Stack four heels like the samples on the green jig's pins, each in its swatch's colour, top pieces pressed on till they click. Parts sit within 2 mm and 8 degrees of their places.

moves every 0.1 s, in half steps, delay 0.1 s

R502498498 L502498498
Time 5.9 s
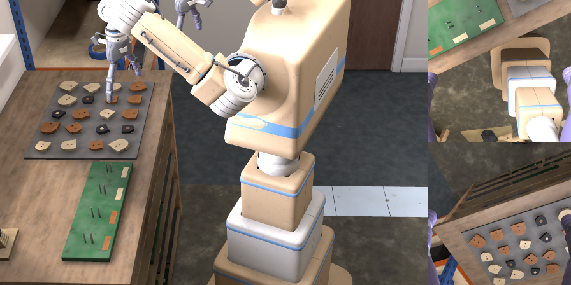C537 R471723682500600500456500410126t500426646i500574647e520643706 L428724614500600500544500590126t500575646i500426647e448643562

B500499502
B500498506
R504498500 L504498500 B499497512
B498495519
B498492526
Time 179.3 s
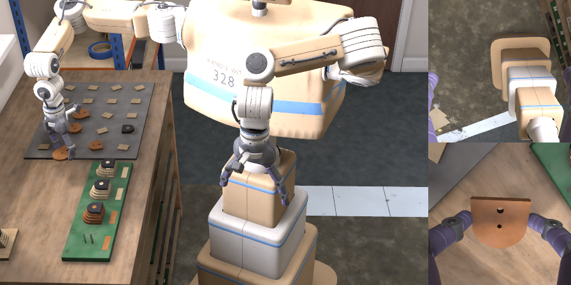C537 R375784613499600500567501426054t500465646i500535647e391691661 L513724499500600500411500546126t500575646i500426647e565644517

R559496379500542500500e481498383
R557496377500544500500e491498376
R549496380500544500500
R543496374498544500500
R539498371498544498500
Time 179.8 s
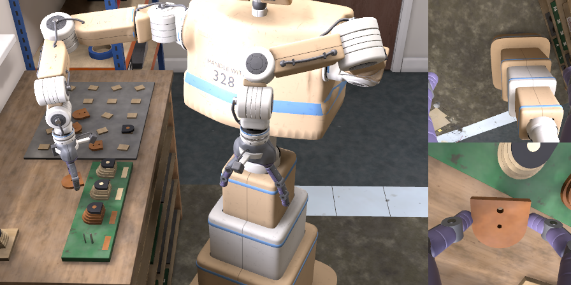C537 R389784580499600501533501406054t500465646i500535647e387691631 L513724499500600500411500546126t500575646i500426647e566644517

R531496373498542500500
R525496372498540500500e553502372
R521496374498536500500
R514496393498524502500
R512498419498512502500
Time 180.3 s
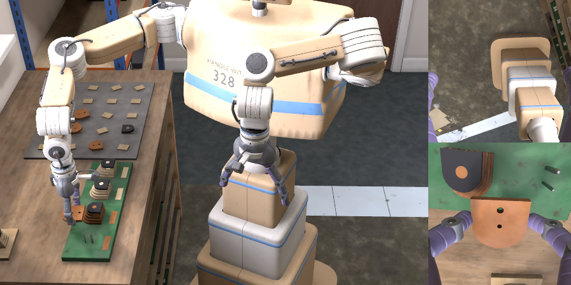C537 R395784546501600501498501400054t500465646i500535647e398693598 L513724499500600500411500546126t500575646i500426647e566644517

R508496447498504502500
R506496467
R503496486
hold
hold
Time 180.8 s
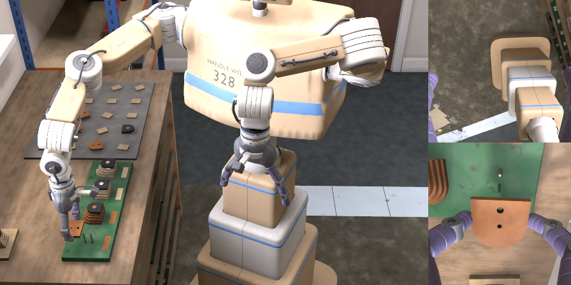C537 R396784535500600500495500400054t500465646i500535647e411695583 L513724499500600500411500546126t500575646i500426647e566644517

hold
hold
hold
R504496506
hold
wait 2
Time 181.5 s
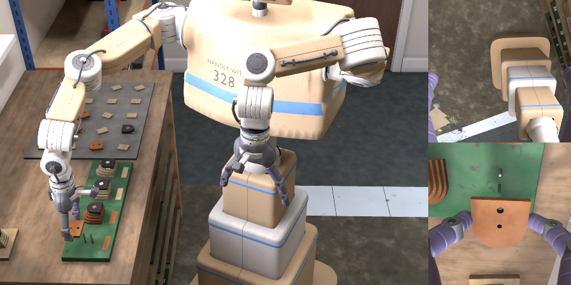C537 R396784535500600500495500400054t500465646i500535647e410695583 L513724499500600500411500546126t500575646i500426647e566644517

R512498505
R520498505500500502500
R530500504
R536502503500500504500
R530506504
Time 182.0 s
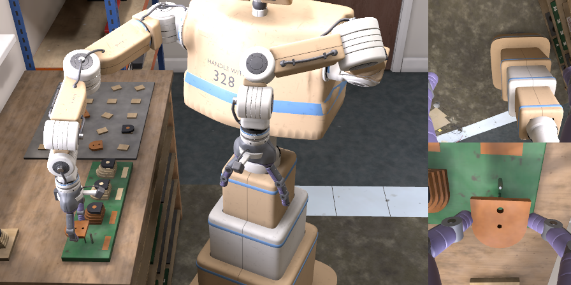C537 R400785535499600500495500400054t500465646i500535647e410695584 L513724499500600500411500546126t500575646i500426647e566644517

R520510505
R512510503
R506508504
R502508504
R502512504
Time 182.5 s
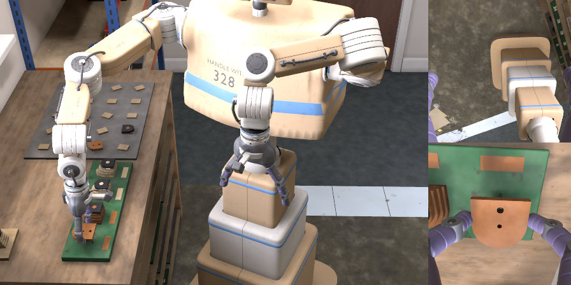C537 R404788535497600500495500400054t500465646i500535647e410696584 L513724499500600500411500546126t500575646i500426647e566644517

R502518504
R502522504
R502526504
R504526504t500504500i500493499
R504516504t500501500i500498500
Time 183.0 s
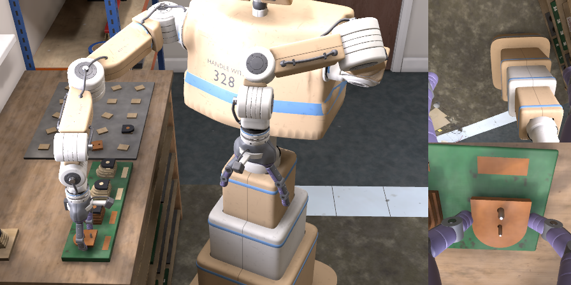C537 R404795535498600500495500400054t500465646i500535647e412700583 L513724499500600500411500546126t500575646i500426647e566644517

R502506504t500499500i500501500
Rt500497500i500503500
R502500504t500496500i500505500
hold
hold
R502482504i500506501
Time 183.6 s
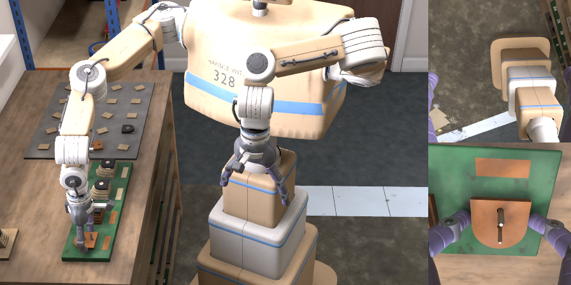C537 R404796535498600500495500400058t500461646i500536646e412702583 L513724499500600500411500546126t500575646i500426647e566644517

R503462508t500500499i500505501
R496440524t500501500i500501501
R487432547500498500500i500498500e449446542
R476452584500494500500e433450569
R468480615502492498500
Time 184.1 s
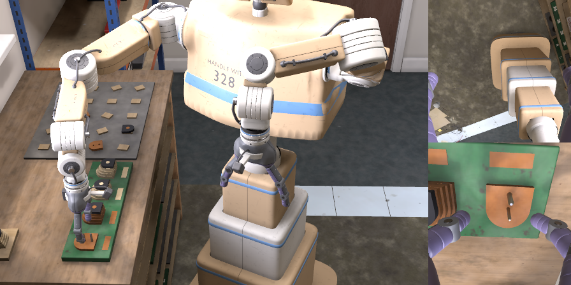C537 R402786539497600500495500400063t500461646i500540647e405694589 L513724499500600500411500546126t500575646i500426647e566644517

R465494629502490498500
R465498627502486498500
R463498629502486498500
R465496625502486498500
R463496627500486500500
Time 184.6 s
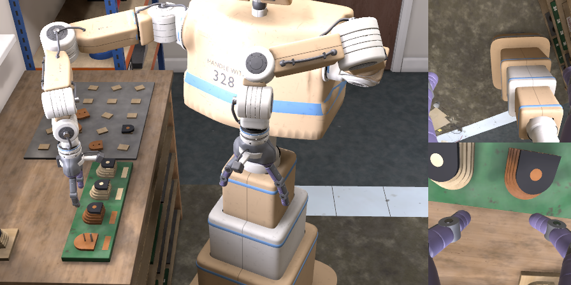C537 R393784571498600500506500400061t500461646i500539647e389690618 L513724499500600500411500546126t500575646i500426647e566644517

R465496625500486500500
R465498623502486500500
R465498625502486500500
R463496625502488500500
R465496625502488500500
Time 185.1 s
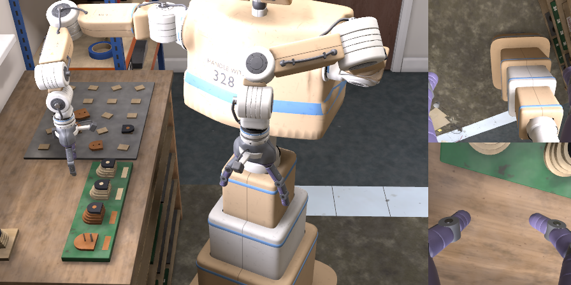C537 R384784601498600500518500402061t500461646i500539647e388690652 L513724499500600500411500546126t500575646i500426647e566644517

R469496627500486500500
R474498630500486500500
R479498628502486500500e552504582
R484496630502486500500
R493496625500486500500
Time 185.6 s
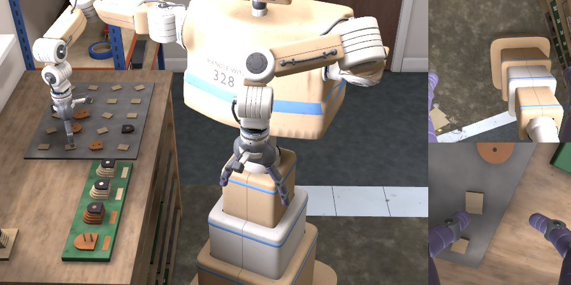C537 R375784638499600500530500405061t500461646i500539647e401691679 L513724499500600500411500546126t500575646i500426647e566644517

R497496629502486500500
R502498632502486500500e552492552
R501500626500486502500e549490544
R503512618500488502500e538494531
R500522602502492500500e517502513
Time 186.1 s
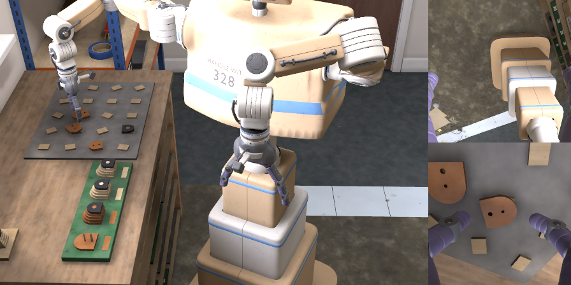C537 R374784672500600499542499409061t500461646i500539647e416689695 L513724499500600500411500546126t500575646i500426647e565644517

R497528568
R497528540
R499518518
hold
hold
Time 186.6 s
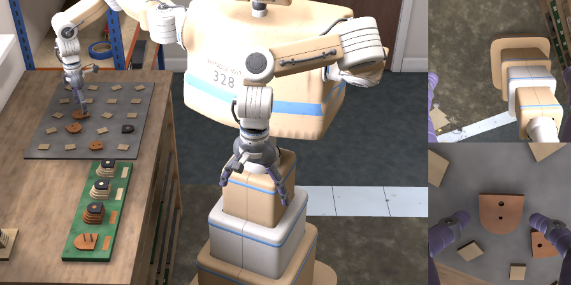C537 R373791688501600500545499411061t500461646i500539647e418690696 L513724499500600500411500546126t500575646i500426647e565645517

R504496500500500502500
hold
hold
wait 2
R502496498
R502496496
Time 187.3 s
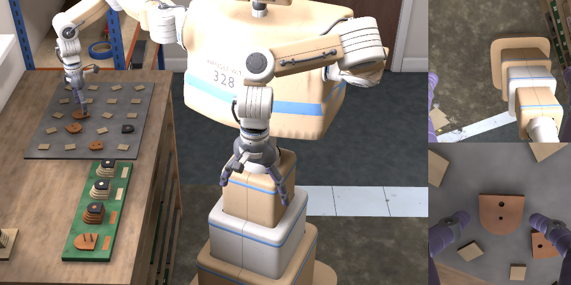C537 R373791688500600500545500411061t500461646i500539647e418690697 L513724499500600500411500546126t500575646i500426647e565645517

hold
R502498500
hold
hold
R502508500
R502520500
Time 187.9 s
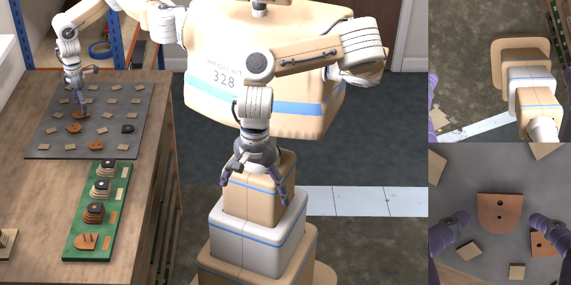C537 R373791688500600500545500411061t500461646i500539647e418690696 L513724499500600500411500546126t500575646i500426647e565645517

R502524500
R502522502t500505500i500495500
R502514500
R504506500t500505500i500495500
Rt500505500i500495500
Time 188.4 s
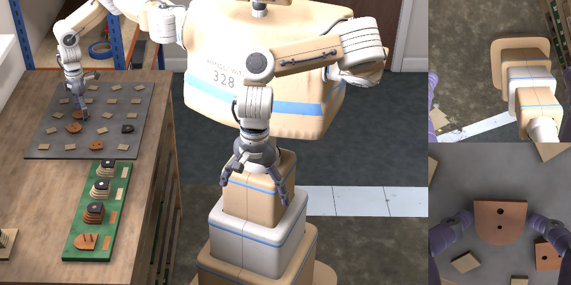C537 R373797688500600500545500411055t500465646i500536647e416693695 L513724499500600500411500546126t500575646i500426647e565645517

Rt500505500i500495500
Rt500501500i500499500
R502494500t500503499i500493499
R502480500t500505499i500490498
R502462498
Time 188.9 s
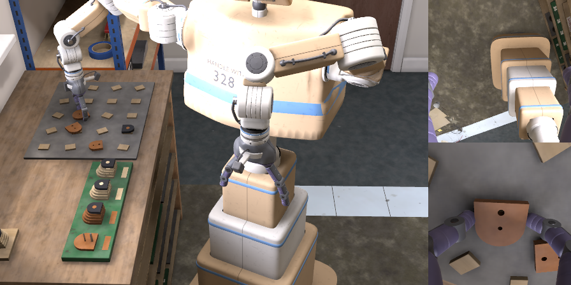C537 R373797687500600500545500411049t500468646i500533647e416693695 L513724499500600500411500546126t500575646i500426647e565645517

R507440483t500506499
R513430463500504500500t500507499
R522448424500508500500
R532472389500510498500e483510491
R535490371500512498500
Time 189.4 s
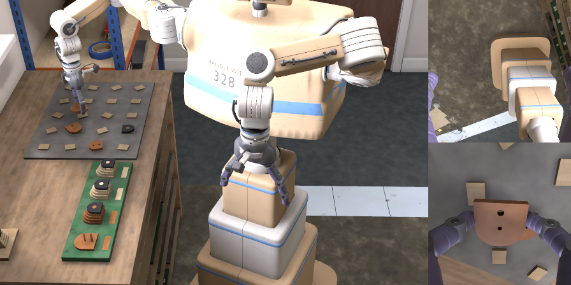C537 R376784676499600500542501409048t500468646i500533647e419687697 L514724499500600500411500546126t500575646i500426647e565644517

R535496373500514500500e451502464
R537498373498514500500e440496450
R537498373498514498500e435502437
R539498371498514498500e432508423
R537496373498516498500e433510411
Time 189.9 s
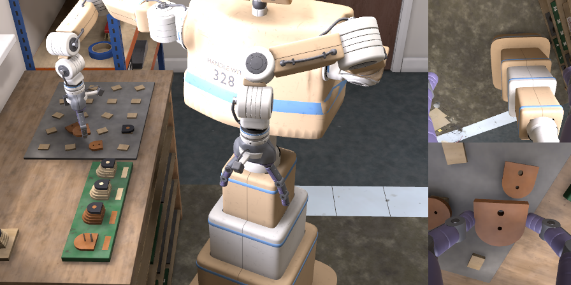C537 R385784641500600501530501405048t500468646i500533647e406689686 L513724499500600500411500546126t500575646i500426647e565644517

R535496373498516498500
R535496373500514500500
R537498375500514500500
R537496371498516500500e462496366
R531496371498516500500
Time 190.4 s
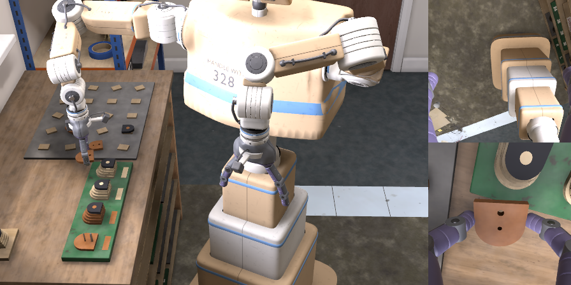C537 R392784611500600501519501402048t500468646i500533647e390691658 L513724499500600500411500546126t500575646i500426647e565644517

R524496370498514500500
R523498372500514498500
R516496368498514500500
R510496369498514500500
R504496367498514500500
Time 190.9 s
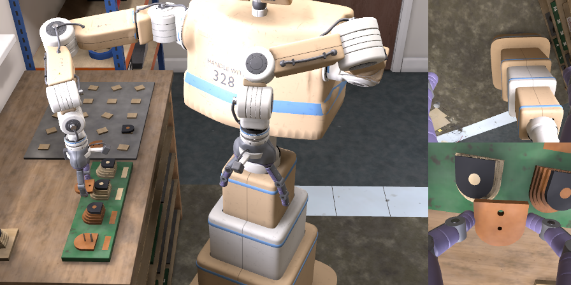C537 R398784576500600501505501400048t500468646i500533647e388691623 L513724499500600500411500546126t500575646i500426647e565644517

R500496370498512502500
R497496378498510502500e565502381
R497496400498506502500
R496496420498504502500
R498496450
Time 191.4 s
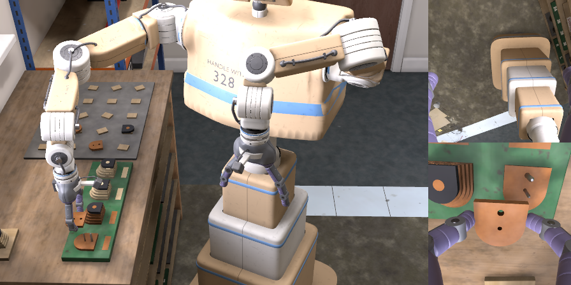C537 R397784541501600501495501400048t500468646i500533647e402692592 L513724499500600500411500546126t500575646i500426647e566644517

R500496468
R499496486
hold
hold
hold
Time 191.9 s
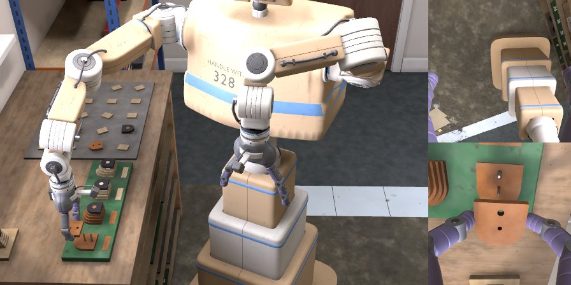C537 R396784535500600500494500400048t500468646i500533647e411694583 L513724499500600500411500546126t500575646i500426647e566644517

hold
hold
R505496508
hold
hold
hold
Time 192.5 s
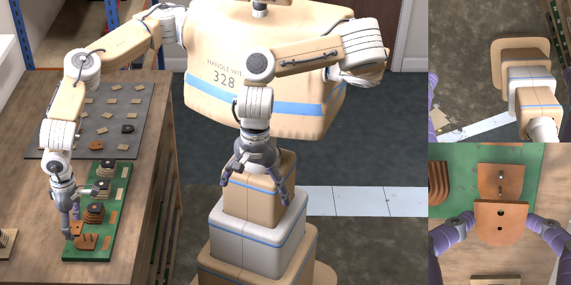C537 R396784535500600500494500400048t500468646i500533647e410694584 L513724499500600500411500546126t500575646i500426647e566644517

R512498505500500502500
R522500504500498504500
R530502504500498506500
R536504503500498506500
R530508502500500504500
